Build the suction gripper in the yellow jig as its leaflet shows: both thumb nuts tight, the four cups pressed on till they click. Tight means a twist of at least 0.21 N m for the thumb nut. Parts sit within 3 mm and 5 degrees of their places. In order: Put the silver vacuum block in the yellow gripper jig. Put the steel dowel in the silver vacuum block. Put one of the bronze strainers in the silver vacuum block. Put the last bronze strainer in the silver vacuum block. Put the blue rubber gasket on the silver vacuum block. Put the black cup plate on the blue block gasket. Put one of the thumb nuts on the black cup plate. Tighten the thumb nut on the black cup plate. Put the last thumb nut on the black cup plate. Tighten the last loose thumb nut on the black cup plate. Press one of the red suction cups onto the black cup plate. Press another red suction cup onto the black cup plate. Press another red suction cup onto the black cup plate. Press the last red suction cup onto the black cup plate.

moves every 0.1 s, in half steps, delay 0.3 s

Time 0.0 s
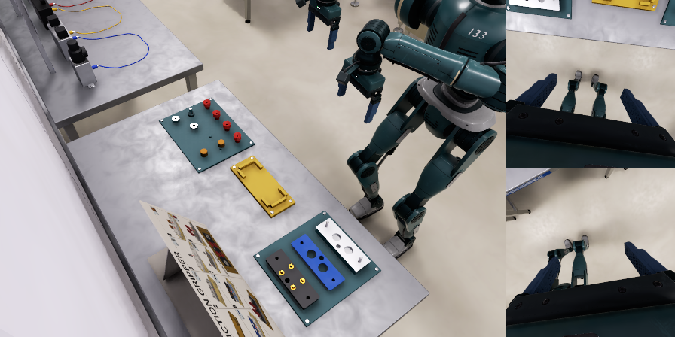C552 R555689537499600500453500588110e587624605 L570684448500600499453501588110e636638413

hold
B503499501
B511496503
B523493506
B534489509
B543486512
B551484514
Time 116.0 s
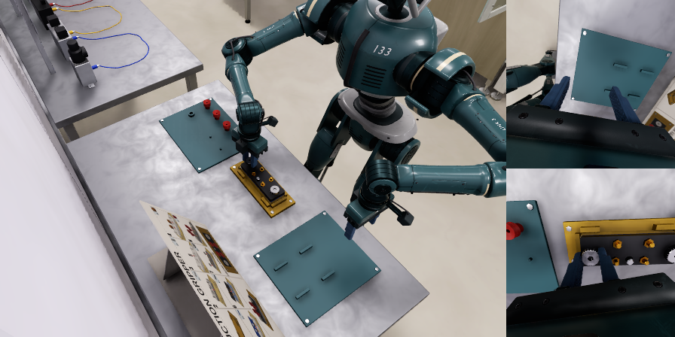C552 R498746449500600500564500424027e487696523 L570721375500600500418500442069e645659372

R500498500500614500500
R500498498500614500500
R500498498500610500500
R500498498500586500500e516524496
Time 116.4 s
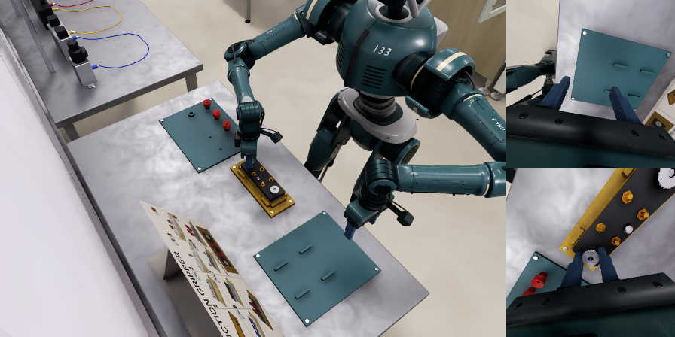C552 R498746449500600500485500401027e489700524 L570721375500600500418500442069e645659372

R502498500500558500514
R502498500500528500509
hold
hold
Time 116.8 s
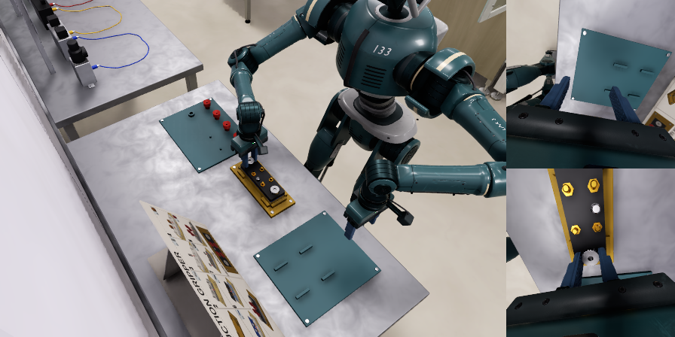C552 R498746449500600500421500439027e492705523 L570721375500600500418500442069e645659372

R500502500500492500500
R500502500500454500500
R500500500500410500500
R498500500500390500500
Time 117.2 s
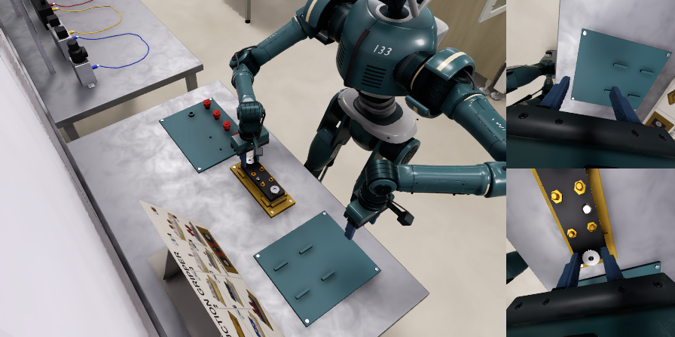C552 R498746449500600500414500449036e493706523 L570721375500600500418500442069e645659372

R500500502500388500500
R500500502500386500500
R500500500500386500500
R500500500500386500500
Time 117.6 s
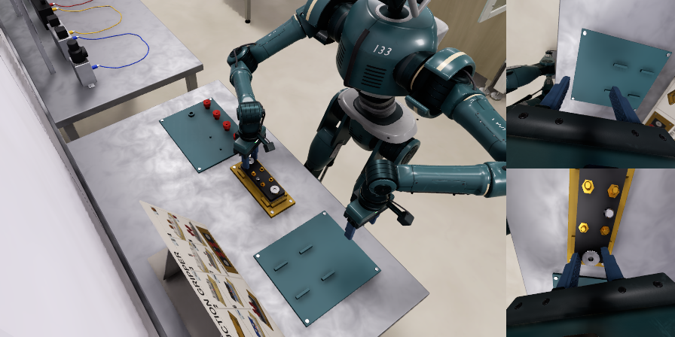C552 R498746449500600500453500411036e491703523 L570721375500600500418500442069e645659372

R500500500500386500500
R500500500500384500500
R500500500500384500500
R500500500500386500500
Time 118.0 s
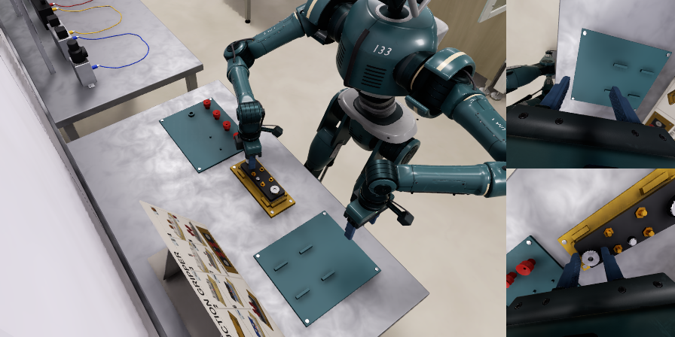C552 R498746449500600500536500407036e488698523 L570721375500600500418500442069e645659372

R500500500500388500500
R500500500500388498500
R500498500500386498500
R500500500500386500500
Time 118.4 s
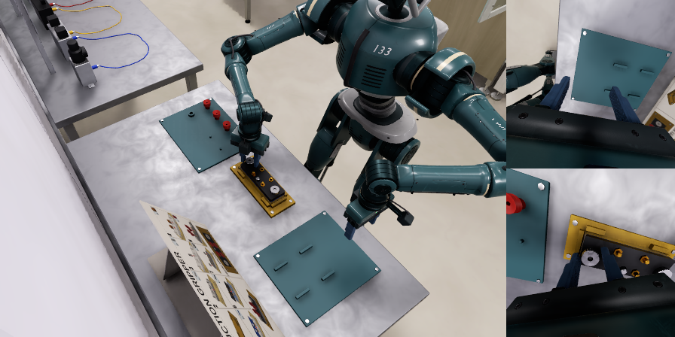C552 R498746449499600500594501466036e486693523 L570721375500600500418500442069e645659372

R500500500500386500500
R500500500500386500500
R498500500498386498500
R500500502500386498500
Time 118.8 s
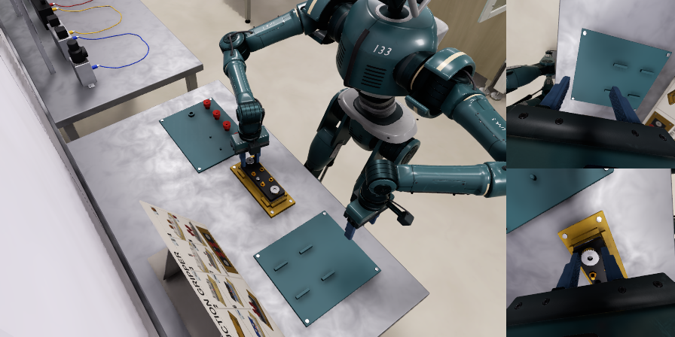C552 R498746449500600501587500548036e485689523 L570721375500600500418500442069e645659372

R500500500500386500500
R500500498500386500500
R500500500500386500500
R500498500498386500500
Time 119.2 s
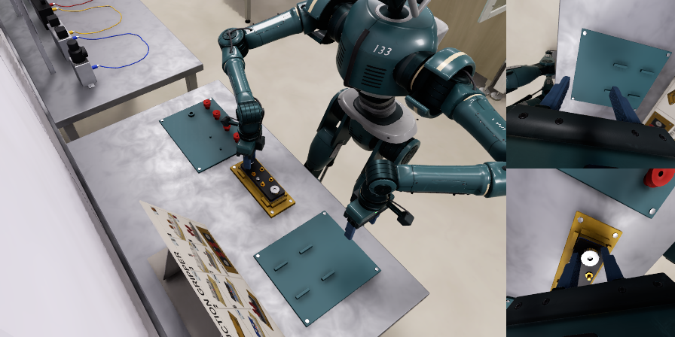C552 R498746449500600500521500598036e484686523 L570721375500600500418500442069e645659372

R500500502500386500500
R500500500500386500500
R502500498500392498479
R500500500500414498500
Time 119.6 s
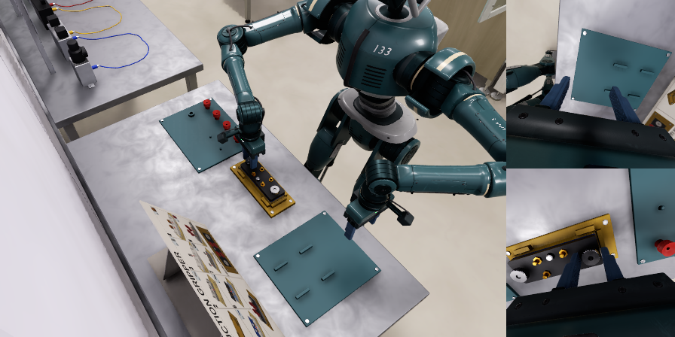C552 R498746449499600500440500580036e483683522 L570721375500600500418500442069e645659372

R500500500500444500500
R502500500500472500500
R502500500500490500500
hold
